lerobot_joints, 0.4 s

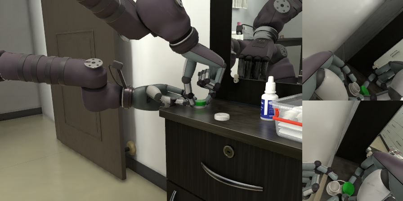R joints -8 27 -21 91 -43 25 57, 712 -413 640, 11 9 -99, 82 -58 4, 12, tips 15 22 139, 14 61 140, 7 38 66, -9 36 58, -23 36 52. L joints -8 82 55 58 -8 -4 21, 719 -373 635, -8 -99 -12, -100 8 0, 17, tips 15 -19 139, 15 -65 141, 7 -35 80, -9 -32 70, -22 -32 63. Torso joints 111. Camera 92 -680 789, 81 54 -21, 55 -84 -4
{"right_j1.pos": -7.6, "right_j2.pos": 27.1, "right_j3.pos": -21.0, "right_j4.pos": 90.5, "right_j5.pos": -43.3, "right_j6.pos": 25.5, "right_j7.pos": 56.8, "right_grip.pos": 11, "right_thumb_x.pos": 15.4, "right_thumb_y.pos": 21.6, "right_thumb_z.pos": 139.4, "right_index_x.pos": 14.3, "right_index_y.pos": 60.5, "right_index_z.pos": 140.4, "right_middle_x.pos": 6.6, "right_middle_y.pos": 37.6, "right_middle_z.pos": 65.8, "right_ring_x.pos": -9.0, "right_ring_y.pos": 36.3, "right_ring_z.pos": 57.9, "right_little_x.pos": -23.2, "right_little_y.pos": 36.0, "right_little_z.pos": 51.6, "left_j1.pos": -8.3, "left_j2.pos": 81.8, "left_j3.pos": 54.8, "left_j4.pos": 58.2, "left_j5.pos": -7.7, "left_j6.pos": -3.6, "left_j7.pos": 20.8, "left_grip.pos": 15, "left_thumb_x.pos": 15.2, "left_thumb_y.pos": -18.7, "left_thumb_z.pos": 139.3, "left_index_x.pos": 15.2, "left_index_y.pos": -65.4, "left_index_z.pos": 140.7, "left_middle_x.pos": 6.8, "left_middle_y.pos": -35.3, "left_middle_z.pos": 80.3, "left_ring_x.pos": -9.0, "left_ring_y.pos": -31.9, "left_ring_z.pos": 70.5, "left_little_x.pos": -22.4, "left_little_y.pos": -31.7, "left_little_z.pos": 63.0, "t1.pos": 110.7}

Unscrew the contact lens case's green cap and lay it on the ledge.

{"right_j1.pos": -7.6, "right_j2.pos": 27.1, "right_j3.pos": -20.9, "right_j4.pos": 90.6, "right_j5.pos": -43.2, "right_j6.pos": 25.5, "right_j7.pos": 56.7, "right_grip.pos": 0, "right_thumb_x.pos": 16.3, "right_thumb_y.pos": 35.4, "right_thumb_z.pos": 136.4, "right_index_x.pos": 16.2, "right_index_y.pos": 46.7, "right_index_z.pos": 135.6, "right_middle_x.pos": 6.6, "right_middle_y.pos": 37.7, "right_middle_z.pos": 65.7, "right_ring_x.pos": -9.0, "right_ring_y.pos": 36.4, "right_ring_z.pos": 57.9, "right_little_x.pos": -23.2, "right_little_y.pos": 36.1, "right_little_z.pos": 51.6, "left_j1.pos": -8.6, "left_j2.pos": 82.0, "left_j3.pos": 54.8, "left_j4.pos": 57.6, "left_j5.pos": -7.8, "left_j6.pos": -3.4, "left_j7.pos": 20.9, "left_grip.pos": 8, "left_thumb_x.pos": 15.2, "left_thumb_y.pos": -22.7, "left_thumb_z.pos": 139.3, "left_index_x.pos": 15.2, "left_index_y.pos": -61.4, "left_index_z.pos": 140.2, "left_middle_x.pos": 7.0, "left_middle_y.pos": -35.1, "left_middle_z.pos": 80.0, "left_ring_x.pos": -8.9, "left_ring_y.pos": -31.9, "left_ring_z.pos": 70.6, "left_little_x.pos": -22.4, "left_little_y.pos": -31.7, "left_little_z.pos": 63.1, "t1.pos": 110.7}
